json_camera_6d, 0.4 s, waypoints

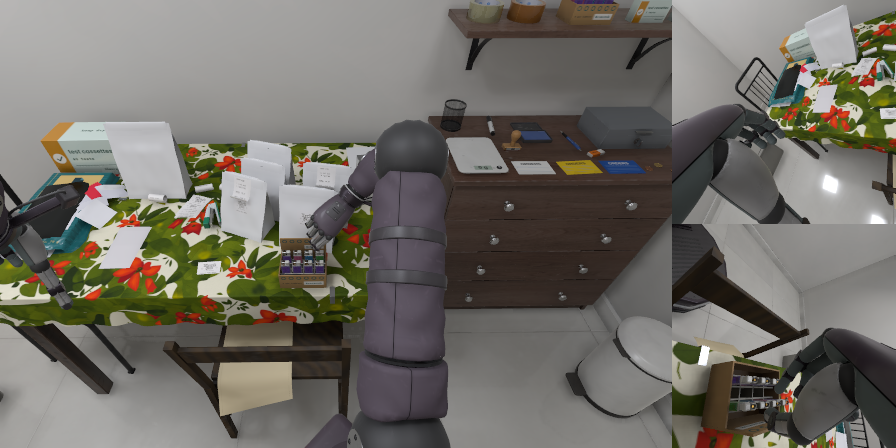R -41 47 963, -39 46 80, -55 58 -60, 7, tips 15 24 140, 16 58 141, 7 35 80, -9 32 70, -22 32 63. L -437 80 559, 0 72 70, 72 49 -50, 114, tips 15 24 137, 21 -109 141, 4 -109 141, -13 -110 136, -28 -111 118. Camera 837, 0 -72 -70
{"right": {"position": [-0.041, 0.047, 0.963], "rotation": [0.743, 0.668, -0.030, -0.546, 0.581, -0.604], "gripper": 0.007, "thumb": [0.015, 0.024, 0.140], "index": [0.016, 0.058, 0.141], "middle": [0.007, 0.035, 0.080], "ring": [-0.009, 0.032, 0.070], "little": [-0.022, 0.032, 0.063]}, "left": {"position": [-0.437, 0.080, 0.559], "rotation": [0.697, -0.499, 0.515, 0.717, 0.485, -0.500], "gripper": 0.114, "thumb": [0.015, 0.024, 0.137], "index": [0.021, -0.109, 0.141], "middle": [0.004, -0.109, 0.141], "ring": [-0.013, -0.110, 0.136], "little": [-0.028, -0.111, 0.118]}}

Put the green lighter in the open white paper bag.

{"right": {"position": [-0.039, 0.050, 0.979], "rotation": [0.748, 0.663, -0.035, -0.546, 0.584, -0.601], "gripper": 0.007, "thumb": [0.015, 0.024, 0.140], "index": [0.015, 0.059, 0.141], "middle": [0.007, 0.035, 0.080], "ring": [-0.009, 0.032, 0.069], "little": [-0.022, 0.031, 0.063]}, "left": {"position": [-0.437, 0.080, 0.559], "rotation": [0.697, -0.500, 0.515, 0.717, 0.486, -0.499], "gripper": 0.114, "thumb": [0.015, 0.024, 0.137], "index": [0.021, -0.109, 0.141], "middle": [0.004, -0.109, 0.141], "ring": [-0.013, -0.110, 0.136], "little": [-0.028, -0.111, 0.118]}}
